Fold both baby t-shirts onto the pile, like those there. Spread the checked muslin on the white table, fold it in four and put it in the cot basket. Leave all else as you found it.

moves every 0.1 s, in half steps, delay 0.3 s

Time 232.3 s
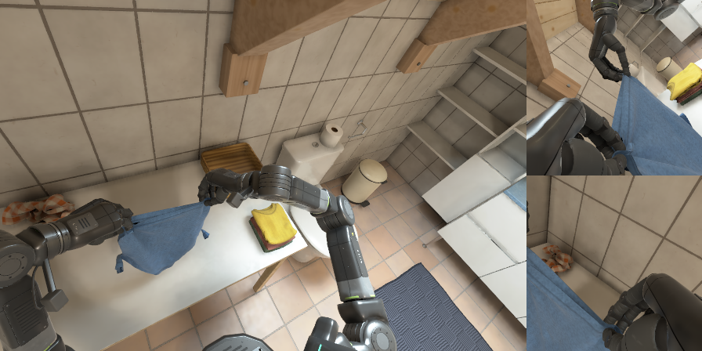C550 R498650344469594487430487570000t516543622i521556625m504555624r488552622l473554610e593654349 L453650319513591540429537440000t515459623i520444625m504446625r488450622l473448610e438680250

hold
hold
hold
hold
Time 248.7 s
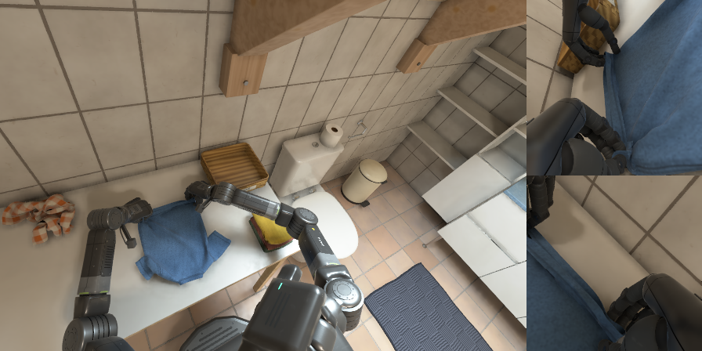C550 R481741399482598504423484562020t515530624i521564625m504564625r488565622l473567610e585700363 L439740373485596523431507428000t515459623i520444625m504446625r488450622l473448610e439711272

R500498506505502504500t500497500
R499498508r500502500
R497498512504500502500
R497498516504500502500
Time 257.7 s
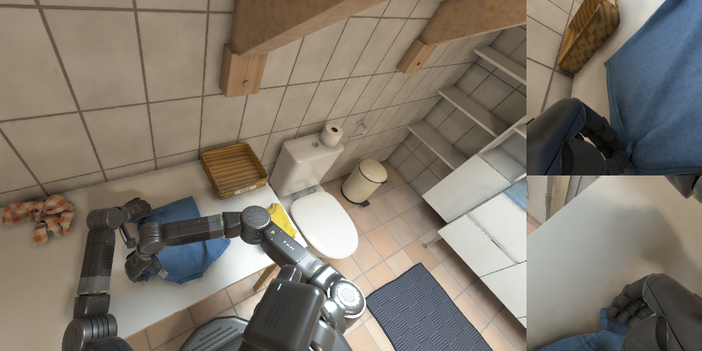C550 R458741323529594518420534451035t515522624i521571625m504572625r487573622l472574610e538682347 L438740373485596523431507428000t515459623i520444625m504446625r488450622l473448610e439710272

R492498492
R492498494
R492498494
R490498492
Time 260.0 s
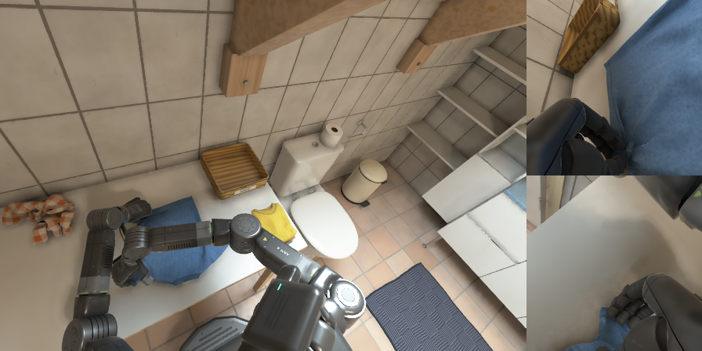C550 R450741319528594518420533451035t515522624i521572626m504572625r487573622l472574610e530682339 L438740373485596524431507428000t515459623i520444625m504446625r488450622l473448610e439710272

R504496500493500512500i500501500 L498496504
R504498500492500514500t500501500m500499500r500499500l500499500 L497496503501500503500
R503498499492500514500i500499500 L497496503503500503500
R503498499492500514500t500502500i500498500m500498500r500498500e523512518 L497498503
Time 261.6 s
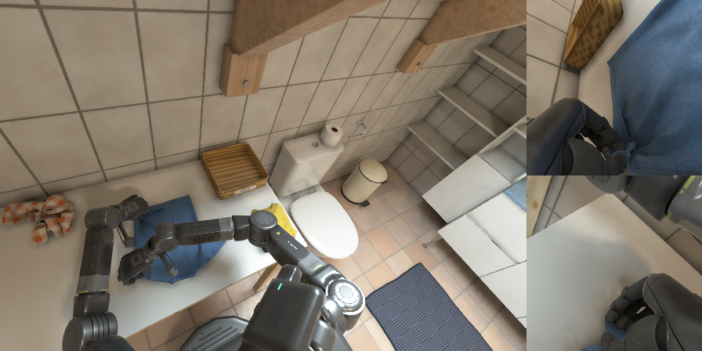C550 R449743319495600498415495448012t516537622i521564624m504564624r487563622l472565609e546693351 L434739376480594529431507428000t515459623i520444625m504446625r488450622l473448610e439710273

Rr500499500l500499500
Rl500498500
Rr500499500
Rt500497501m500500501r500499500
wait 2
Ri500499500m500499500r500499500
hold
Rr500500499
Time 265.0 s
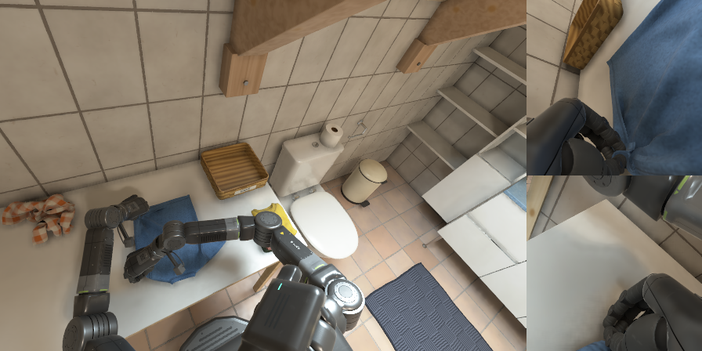C550 R451743320490599493416488448000t516545621i521556624m504556624r487554621l473556609e551696353 L434739376480594528431507428000t515459623i520444625m504446625r488450622l473448610e439710273

R503490499
R503484499e498486506
R501478498
R501476498
R501476498t500502500 L503496499
R500476500503500499500t500501500i500498500m500499500
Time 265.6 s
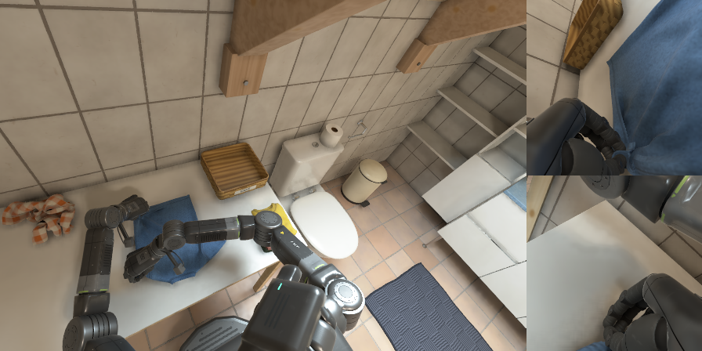C550 R451742320490599494416488448000t516545621i521556624m505556624r487553621l473555609e551694353 L434739376480594528431507428000t515459623i520444625m504446625r488450622l473448610e439710273

R500478500504500495500t500497500i500501500m500501500r500503500l500503501
R498480499504500495500t499492502i500502501m499503501r500505500l500506500
R497484501502500494500t499483503i500510501m499510501r500512500l500512500
R497484503502500494500t499490502i500505501m500505501r500506500l500506500
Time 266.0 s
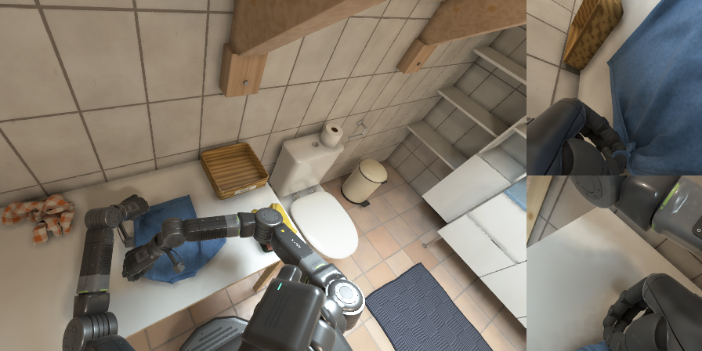C550 R451738320490599494416488448000t516545622i521556624m505556624r487553621l473555609e551692354 L434739376480594528431507428000t515459623i520444625m504446625r488450622l473448610e439710273

R497488503t500489501i500508500m500508500r500509500l500508500
R499492502503500497500t500489500i500510500m500510500r500511500l500510500e489480500
Rt500488500i500511500m500511500r500511500l500511500e493482501
Rr500508500l500508500
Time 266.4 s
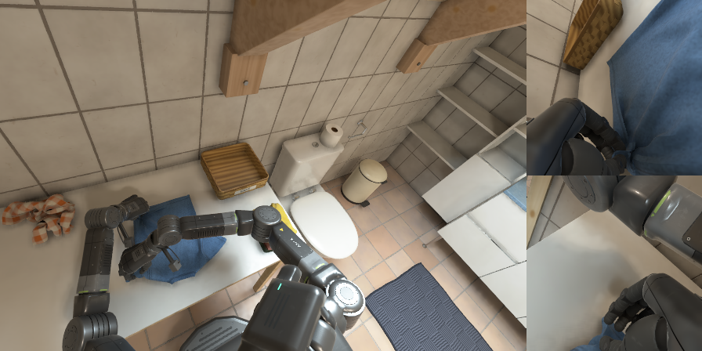C550 R450734320494600496415493448016t515532624i521563625m504563625r487563621l472565609e548689353 L434739376480594528431507428000t515459623i520444625m504446625r488450622l473448610e439710273

R503498499r500503500
hold
R502498501m500501500r500501500l500501500
R501504503
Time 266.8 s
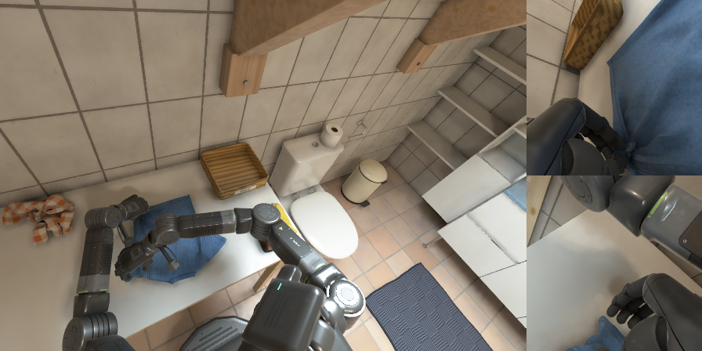C550 R450734321495600498415495447038t515521624i521574625m504574625r487574621l472576609e547686353 L434739376480594528431507428000t515459623i520444625m504446625r488450622l473448610e439710273

R501510507500502500500t500498500i500501500m500501500r500502500l500502500
R501514509m500501500r500501500
R500516511501504498500t500498500i500502500m500502500r500502500l500502500
R501516509501504498500
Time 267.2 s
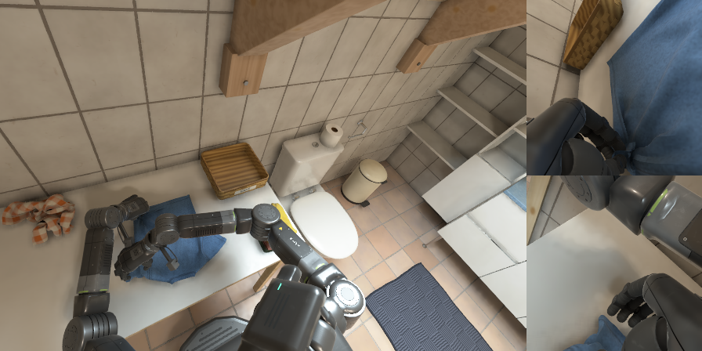C550 R449734321495600498415495448041t515519624i521574625m504575625r487576621l472577609e547686353 L434739376480594529431507428000t515459623i520444625m504446625r488450622l473448610e439710273

R501516507501504498500i500502500
R502516505
R502514501
R503512499
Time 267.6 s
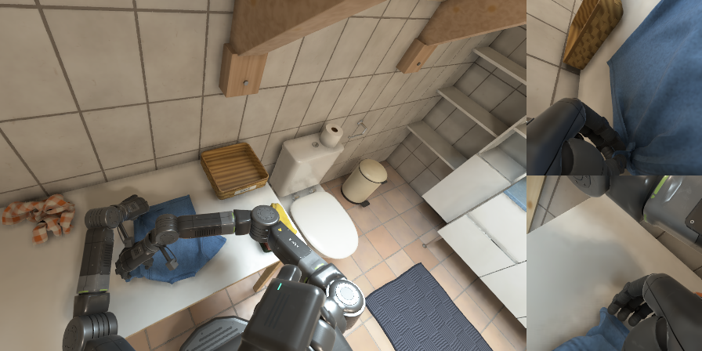C550 R449738323497600498414496450044t514517624i521576625m504577625r487577621l472579609e546688353 L434739376480594528431507428000t515459623i520444625m504446625r488450622l473448610e439710273

R503512499
R503510499
R503506499
hold
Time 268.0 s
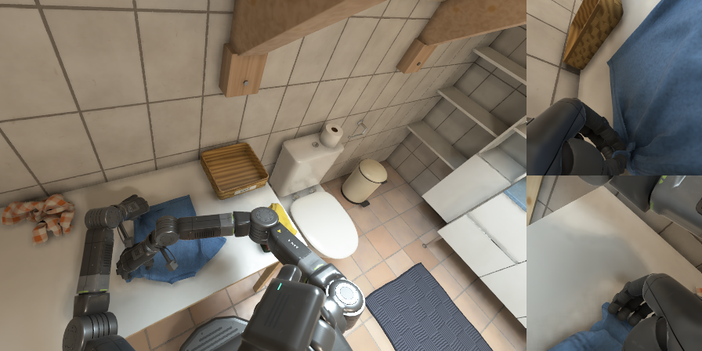C550 R449742324497600498413496450045t515517624i521577625m504577625r487578621l472579609e546690352 L434739376480594528431507428000t515459623i520444625m504446625r488450622l473448610e439710273

Rt501499500
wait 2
Rt501497501i500501500m500502500r500502500l500502500
R501500498t501495501i500503500m500503500r500503500l500503500
Rm500503500r500503500l500503500
R499500497t501495500
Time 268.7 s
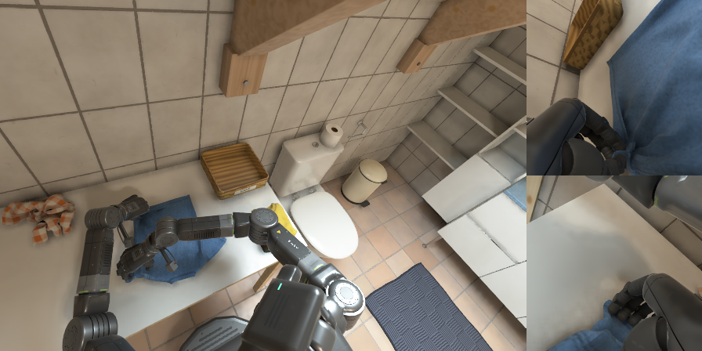C550 R449743324497600498413497450045t515517624i521577625m504577625r487578621l472579609e546690352 L434739376480594528431507428000t515459623i520444625m504446625r488450622l473448610e439710273

R499502497500498500500t501493500i500503500m500503500r500503500l500503500
R500502496m500502500r500502500
R500500496t501492500i500504500m500504500r500504500l501503500
hold
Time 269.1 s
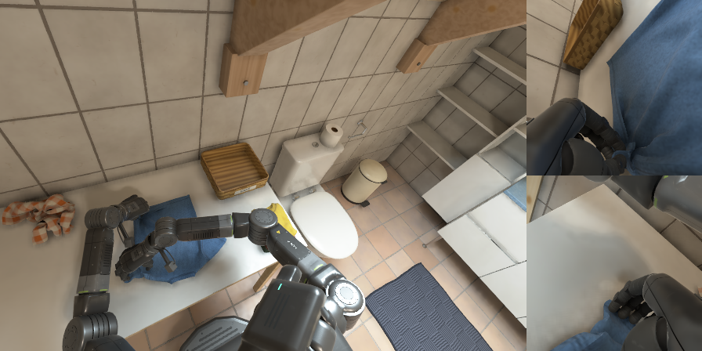C550 R448743323497600498413497450052t515513625i521580625m504580625r487581621l472583609e546690351 L434739376480594529431507428000t515459623i520444625m504446625r488450622l473448610e439710273

R499500497499498502500t501491499i500504500m500505500r500505500l501502500
R500500496l500503500
R500500496t500492499i500505500m500505500r500504500l500505499
R499500497500498500500r500503500l500503499
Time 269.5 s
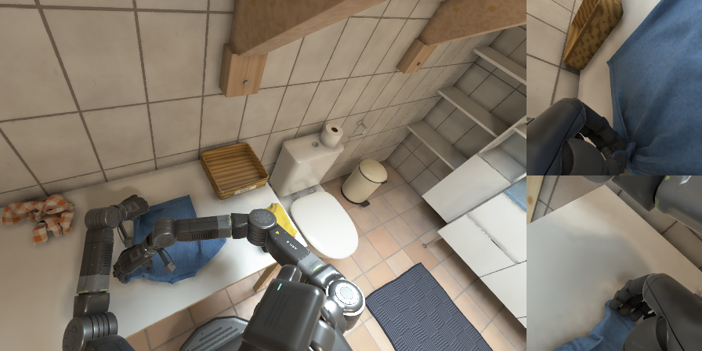C550 R447743322497600498414497449064t516506624i521585625m504585625r487585621l473587609e545690350 L434739376480594528431507428000t515459623i520444625m504446625r488450622l473448610e439710273

R499500497t500495500i500504500m500504500r500504500l500503499
R500500496t500496500i500503500m500503500r500504500l500503499
Rt499497500m500503500
R501500498t500499500
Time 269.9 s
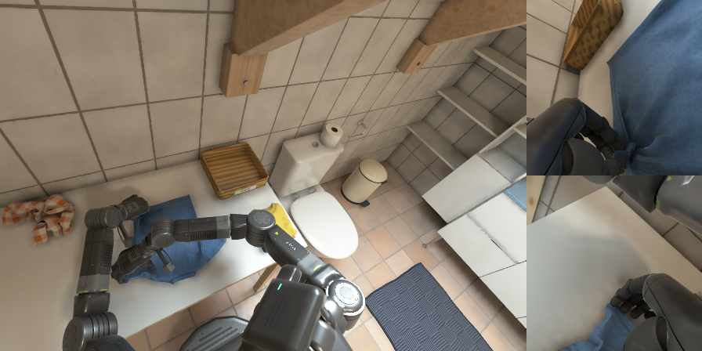C550 R447743322497600498415497448075t516499624i521589625m504589625r487589621l473591609e544691350 L435739376480594529431507428000t515459623i520444625m504446625r488450622l473448610e439710273

Rt500501500
hold
Rt500503501
Rt500503501
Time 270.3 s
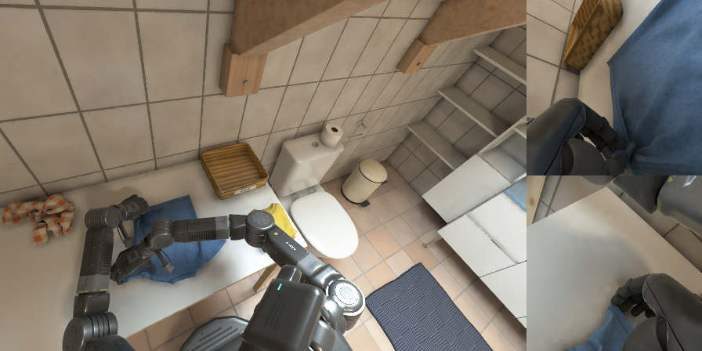C550 R446743321497600498415497448080t515497624i522592625m504592625r487593621l473594608e543691349 L435739376480594529431507428000t515459623i520444625m504446625r488450622l473448610e439710273

Rt500504501
Rt500504501
Rt500505501i499497500m500499500r500496500l500497501
R501496498t500510501i499495500m500498500r500494500l500495502
R501494498t500515501i499493501m500496500
R501490498t500514501i500494501r500496500l500497501
R502488501t500508500i500496500m500497500r500497500l499500500
R502486501t500501500i500500499m500499500r501500500l499502499
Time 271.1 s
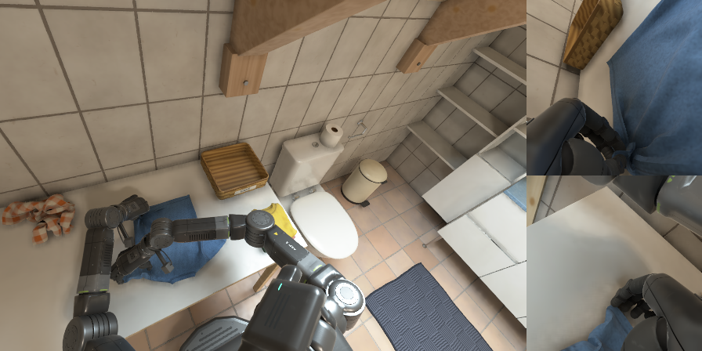C550 R446743321498600498415497448072t515503625i521588625m504591625r487588621l473590609e543690349 L435739376480594528431507428000t515459623i520444625m504446625r488450622l473448610e439710273

R503486499t500493499i500505500m500501500r500504500l500503499
R501488498500502500500t500490499i500508500m500503500r500506500l500504499
R500492500t500494499i500503500m500499500r500502500l501500500
R500494500500502500500m500499500
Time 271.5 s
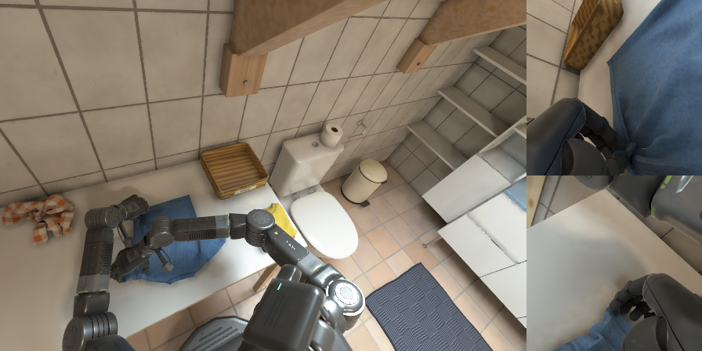C550 R446740321497600498415496448061t515511625i521585625m504588625r488587622l472590609e543690349 L434739376480594528431507428000t515459623i520444625m504446625r488450622l473448610e439710273

R501496498500504500500t500502500m500497500r500497500
R501498498t500501500i500501500m500499500r500495500l500498500
R500498500499502502500t500505500i500498500m500499500r500494500l499497500
R497498501499504502500t500502500m500498500r500498500l499501499
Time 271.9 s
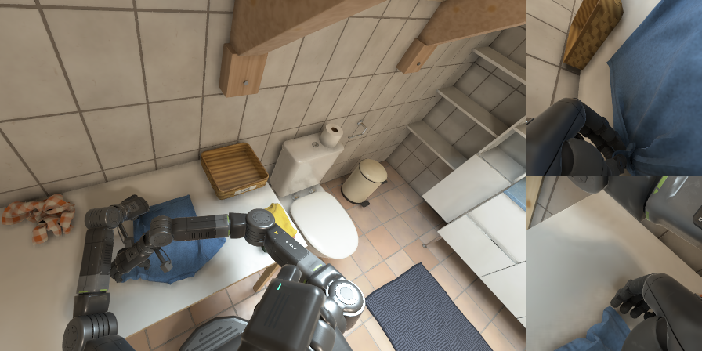C550 R445739322497600498414497449068t515505624i521588626m504588625r488589622l473588609e543689349 L434739376480594528431507428000t515459623i520444625m504446625r488450622l473448610e439710273

Rt500507500i500493500m500492500r500495500l499499499
R498498499502504501500t500504500i500490500m500490500r500495500l499496498
Rt500507500i500488500m500494500r500493500e496490500
R498496499500504500500t500509500i500495500m500495500r500495500
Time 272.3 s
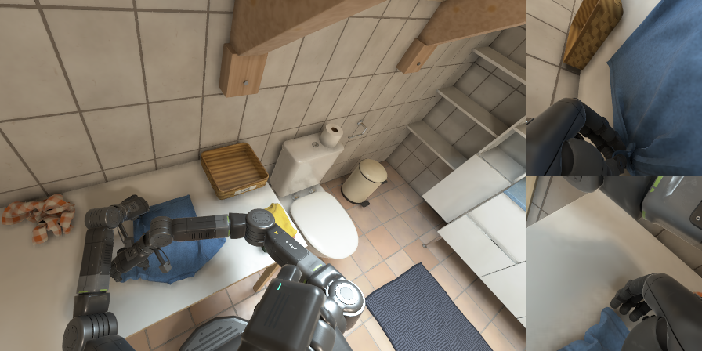C550 R445740322497600498413496452063t515508624i521586625m504586625r488584622l473583611e543689349 L434739376480594528431507428000t515459623i520444625m504446625r488450622l473448610e439710273

Rt500506500i500495500m500495500r500495500l500495499
R500498500500504500500t500505500i500494500m500495500r500495500
Rt500504500m500495500r500495500l500495500
R503500499t500504500m500495500r500496500
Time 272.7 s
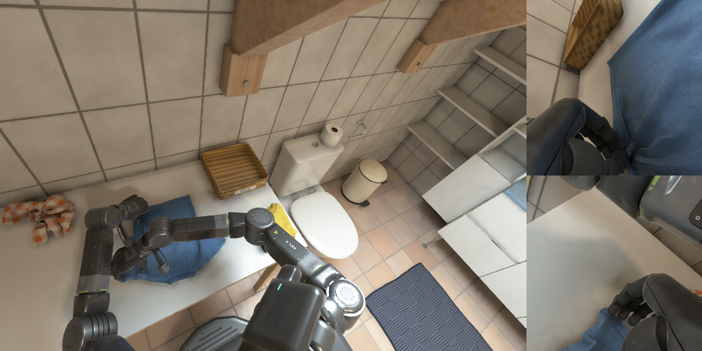C550 R444740322497600498411496454044t515517625i521576626m504577626r488577622l472579609e542688349 L434739376480594529431507428000t515459623i520444625m504446625r488450622l473448610e439710273

R503502499t500500499m500499500r500496500l500498500
R503506499t500505499i500496499m500498499r500493500l500493500
R503506499t500502500i501500500m500499500r500499500l500499500
R503508499t500503500i500498500m500498500r500497500l500496500
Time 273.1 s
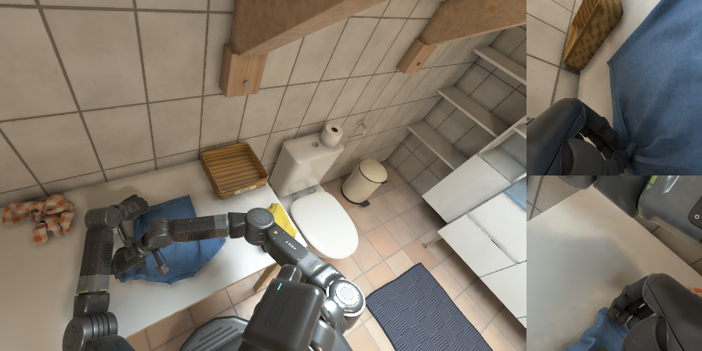C550 R444740322497600498411496455034t515522625i521570626m504571626r488571622l472573609e542688349 L434739376480594528431507428000t515459623i520444625m504446625r488450622l473448610e439710273

R503508499t500507499i500496500m500497500r500497500l500497500
R503508499t500510498i500493499m500496499r500495500l500495500
R503506499t500506499i500496499r500496500
Rt500502500m500498500r500496500l500497500
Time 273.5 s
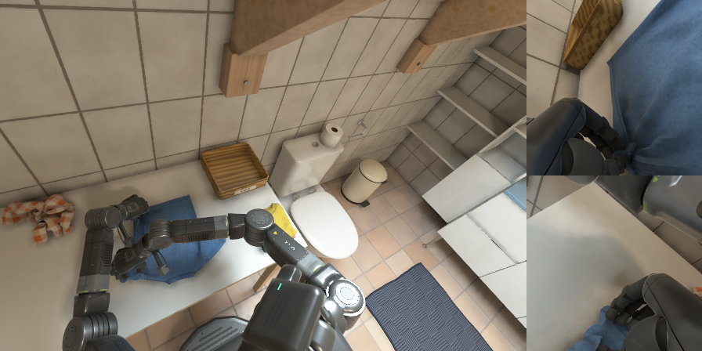C550 R444742322497600498411496455029t515524624i521568625m504569625r488567622l472569609e542689349 L434739376480594528431507428000t515459623i520444625m504446625r488450622l473448610e439710273

Rt500498501l500497500
Rt500497501
Ri500500501m500499500r500499500
Rr500499500l500499500
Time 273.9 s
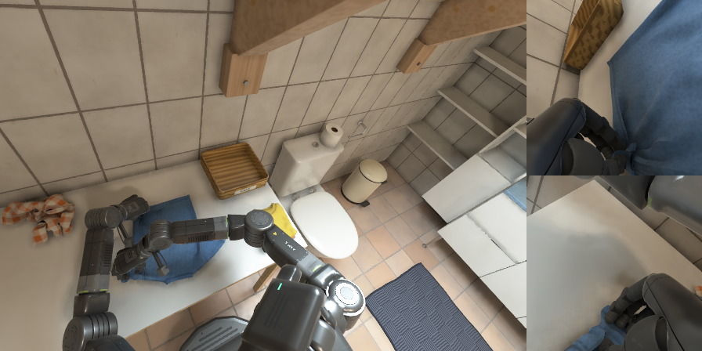C550 R444743322497600498411496455018t515531623i521563624m504566625r488562622l472564609e542689349 L435739376480594529431507428000t515459623i520444625m504446625r488450622l473448610e439710273

hold
Rm500499500r500498500l500499500
Rl500499500
R504500502
R506500502
R507500503t500496501i500502500m500502500r500503500l500503500
Ri500503500r500507500l500506500
R506500500t500490501i500510500m500509500r500509500l500513500
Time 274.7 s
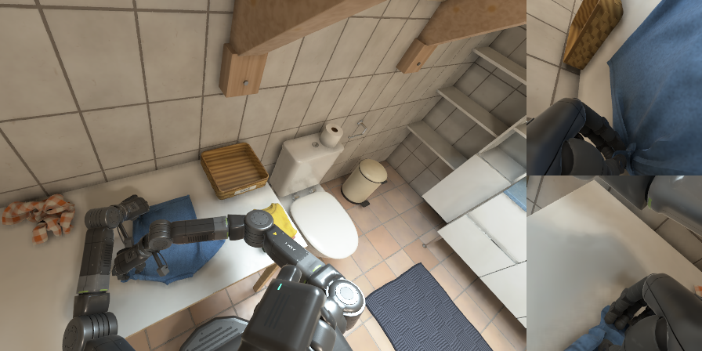C550 R444743322497600498411496455019t515530623i521563625m504564625r488558622l472561609e542689349 L434739376480594529431507428000t515459623i520444625m504446625r488450622l473448610e439710273

R508500501t500496501i500504500m500503500r500508500l500507500
Rt500490500i500507500m500506500r500510500l501509500
R507502503t500493500i500502500m500501500r500505500l501503500
R506502502500498500500t500486500i500507500m500507500r500508500l500508500
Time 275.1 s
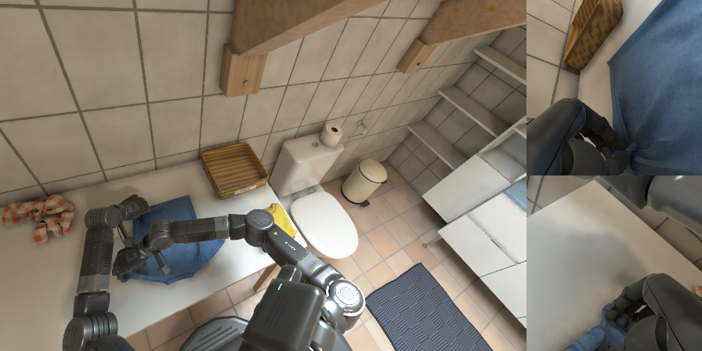C550 R444743322497600498411496455028t515526624i521569625m504570625r488566622l472570609e543689349 L434739376480594529431507428000t515459623i520444625m504446625r488450622l473448610e439710273

R506500500t500491501i500502500m500502500r500502500l500502500
R506500500t500487500i500506500m500507500r500507500l500506500
R508502501t500491500i500503500m500502500r500503500l500502500
R508502501t500487500i500508500m500508500r500508500l500507500
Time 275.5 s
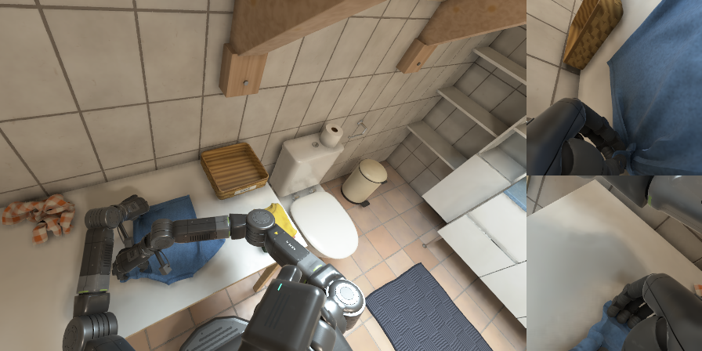C550 R445743323497600498411496454043t515517624i521575625m504575625r488575622l472578609e543690350 L435739376480594529431507428000t515459623i520444625m504446625r488450622l473448610e439710273

Rt500492500i500503500m500503500r500503500l500503500
R507502503t501488500i500507500m500507500r500507500l500508500
R507502503t501493500i500503500m500503500r500503500l500503500
R507502503t501490499i500508500m500507500r500507500l501504499
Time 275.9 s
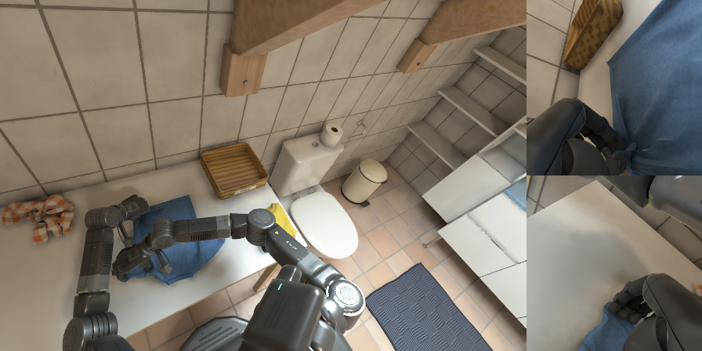C550 R446743323497600498411497454059t514507624i521581625m504581625r488582622l472584609e544690350 L435739376480594529431507428000t515459623i520444625m504446625r488450622l473448610e439710273

R508502501t501494499i500505500l500503499
Rt501493499i500506500m500507500r500507500l500504499
R506500500t500495500i500504500m500505500l500503499
R506500500t500495500i500505500m500505500r500505500l500504499
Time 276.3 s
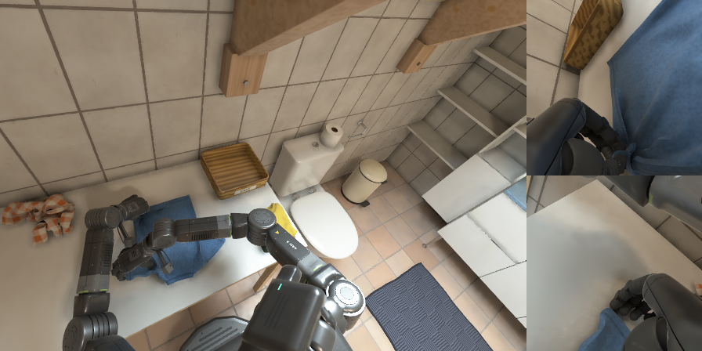C550 R446743323497600499411497454073t515499624i521587626m504587625r488587622l473588609e545690350 L434739376480594529431507428000t515459623i520444625m504446625r488450622l473448610e439710273

R507500503499498502500t500497500l500504499
Rt500499500l500504499
R504498500t500501501
R503492499500500500500t500503501
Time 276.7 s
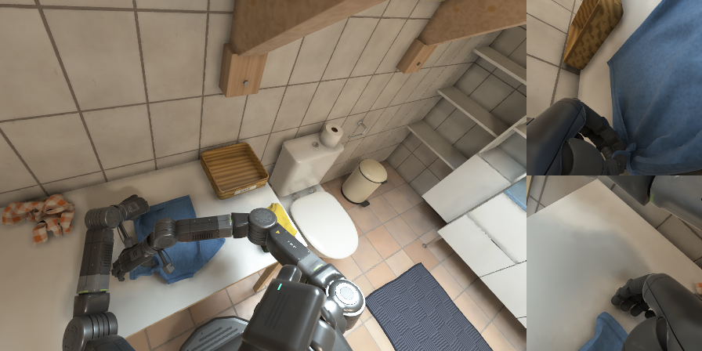C550 R447743324497600499411497454085t515493623i521593626m504593625r488594622l472593608e545690351 L434739376480594529431507428000t515459623i520444625m504446625r488450622l473448610e439710273

R503484499t500504501
R501476498t500504501
R501472498t500503500
R501470498t500503500
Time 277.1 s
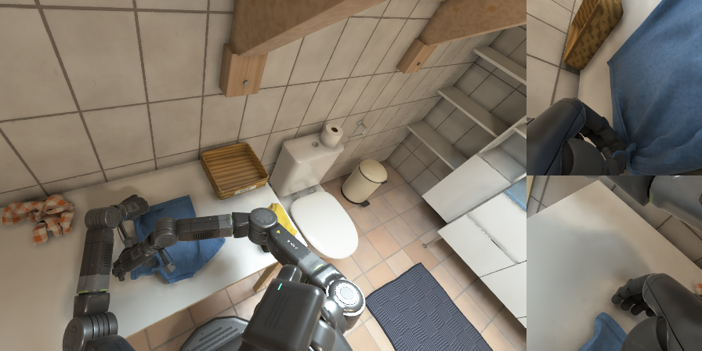C550 R447742324497600498412497453084t515495624i521594626m504594625r488595622l472596607e546689351 L434739376480594528431507428000t515459623i520444625m504446625r488450622l473448610e439710273

R501470498
R501472498
R501478498
R503486499
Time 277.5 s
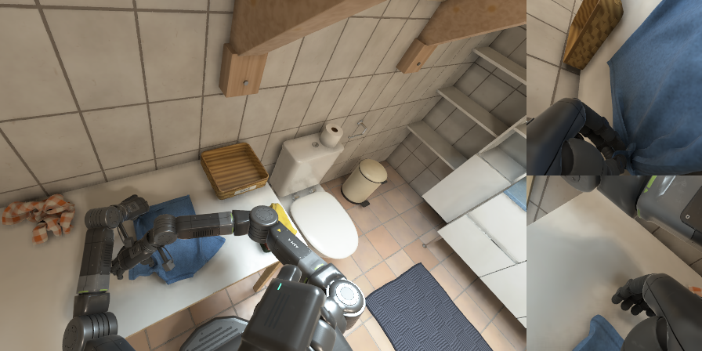C550 R447737324497600498412496453080t515499625i521594626m504594625r488595622l472596607e545687352 L434739376480594529431507428000t515459623i520444625m504446625r488450622l473448610e439710273

hold
hold
R503498499
Rt500502500i500498500m500498500r500498500
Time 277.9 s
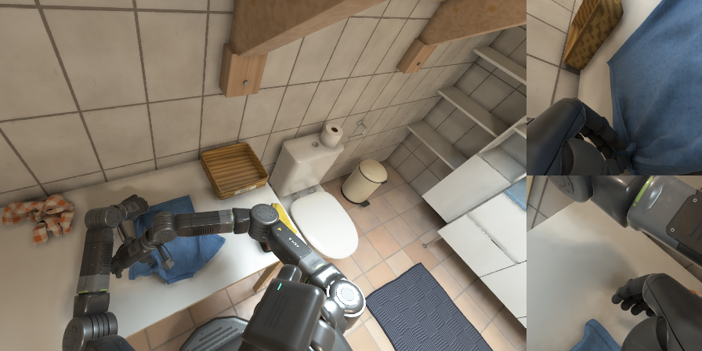C550 R447734324497600498412496453079t515500625i521594626m504594625r488595622l472596607e545685352 L434739376480594529431507428000t515459623i520444625m504446625r488450622l473448610e439710273

Rt500503500i500499500m500499500l500498501
R504498502500502500500t500507500i500497500m500497500r500496500l500496502
Rt500503500i500497500m500497500l500498501
R503498503t500503500i500498500m500498500r500495500l500495502
R503498503i500499500m500498500r500499500l500499500
R504498502500502500500t499504500i500496500m500495500r500495500l500496501
R504498502l500497500
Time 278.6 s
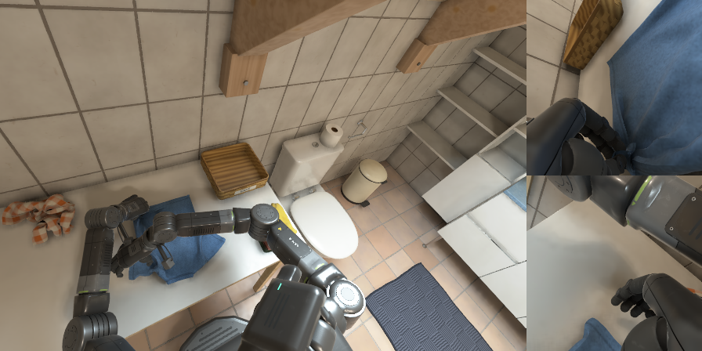C550 R447734324497600498411496454071t516505625i521591626m504591625r488591622l472593608e545685353 L434739376480594528431507428000t515459623i520444625m504446625r488450622l473448610e439710273

R504498502t500504500i500496500m500495500r500495500l500497500
R504498502500502500500t500503500i500496500m500496500r500497500l499500499
R504500502t500503500i500496500m500495500r500495500l499502499
R504500502t500504500i500495500m500496500l499503498
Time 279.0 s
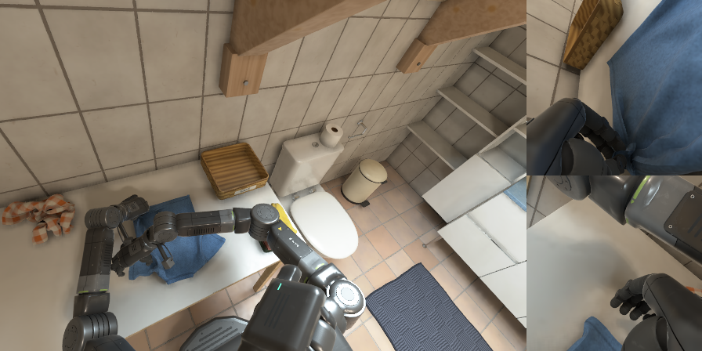C550 R447734324497600498411497455063t515508625i521587626m504586625r488586622l473585610e546685353 L434739376480594529431507428000t515459623i520444625m504446625r488450622l473448610e439710273

R504500502500502500500i500495500m500495500r500495500l499501498
Rt500504500i500495500m500496500l499508498
R504500502t500504500i500495500m500495500r500495500
R504500502501502503500t500504500i500496500r500497500
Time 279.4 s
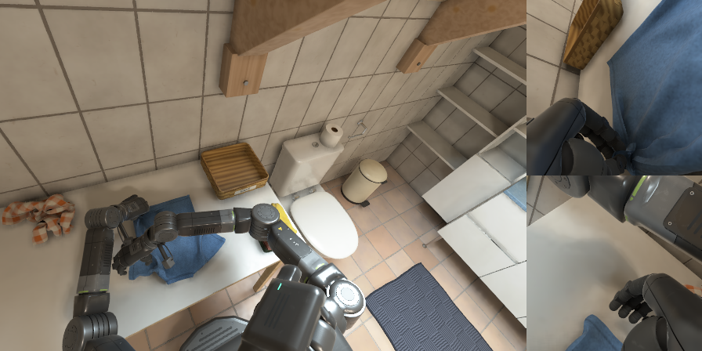C550 R448734325497600498410497456054t515512625i521582626m504581625r488581622l473582611e546686353 L434739376480594529431507428000t515459623i520444625m504446625r488450622l473448610e439710273

Rt500504500i500495500m500495500r500495500
R503500499500502500500t500504500i500496500r500497500
R503502499t500502500i500498500m500499500r500496500
Rt500506499i500496499m500499500
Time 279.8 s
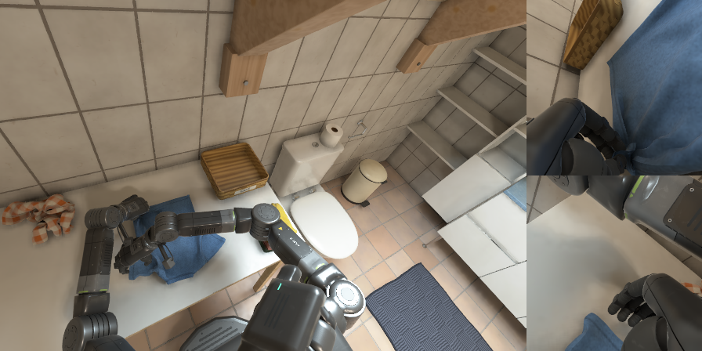C550 R448735325496600499410496457044t515517625i521576626m504576625r488576622l472590609e546686353 L434739376480594529431507428000t515459623i520444625m504446625r488450622l473448610e439710273

R503502499t500504500i500498500m500498500l500495500
R503504499t500503500i500498500m500499500l500490500e499496502
R503508499500502500500t500500501m500498500l500496500e500498500
R503510499t500503500i500498500l500498500
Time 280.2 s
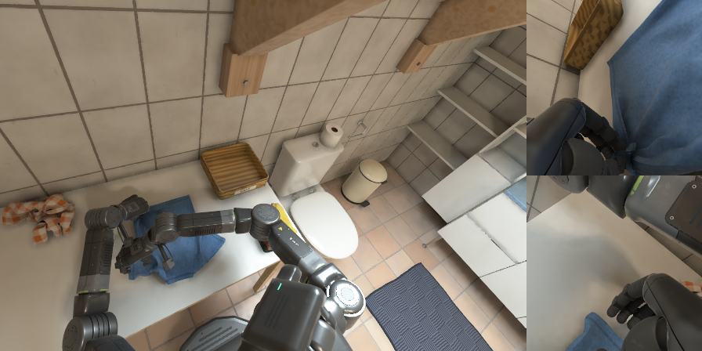C550 R448735325497600499409497458034t515522624i521571625m504572625r488572622l472589609e547686353 L434739376480594529431507428000t515459623i520444625m504446625r488450622l473448610e439710273

R503512499t500500499i501500500m500499500l500492500
R503518499t500500499l500492500
R503520499i500501500l500493500
R503520499l500497500
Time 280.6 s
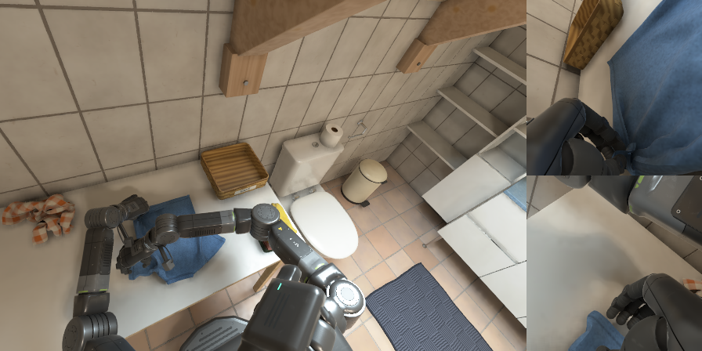C550 R448738325497600498409497459031t515524624i521570625m504571625r488572622l472581609e547687353 L434739376480594529431507428000t515459623i520444625m504446625r488450622l473448610e439710273

R502518501
R503510499
hold
Rt500500501
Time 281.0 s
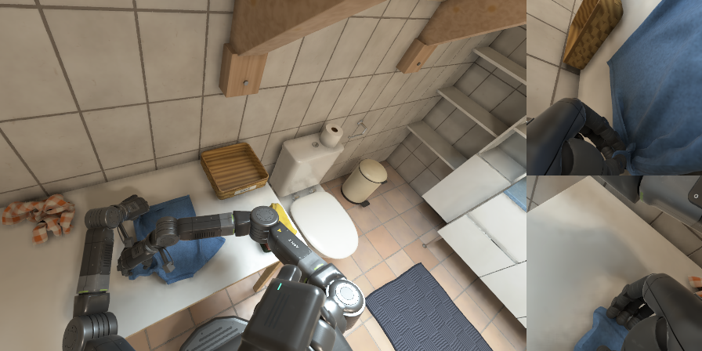C550 R448742325497600499409497458033t515523624i521571625m504571625r488572622l472574609e547689352 L434739376480594528431507428000t515459623i520444625m504446625r488450622l473448610e439710273

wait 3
Rt500503500i500499500r500495500l500495500
Rt501508499i500496500m500498500r500494500l500494500
Rt501513497i500494499m500497499
Rt501512497i500493499m500496499r500497500l500497500
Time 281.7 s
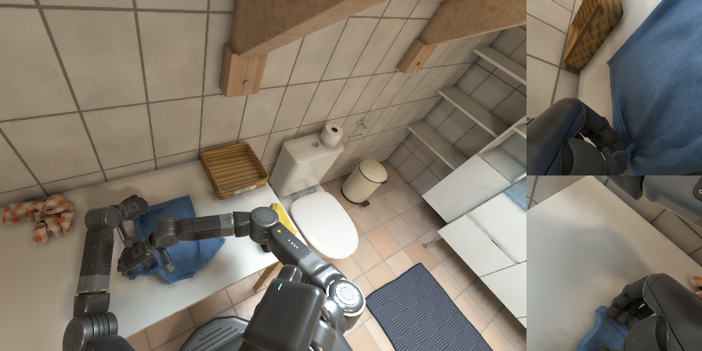C550 R448743325497600499409497459033t515523625i521571625m504571625r488571622l472573609e546689352 L435739376480594529431507428000t515459623i520444625m504446625r488450622l473448610e439710273

Rt501509498i500494499m500496500r500497500l500497500
Rt500504499i500497499
R504498500499500502500t500504499i500497499m500497500r500497500l501497500
Rt500502500r500497500l501497500
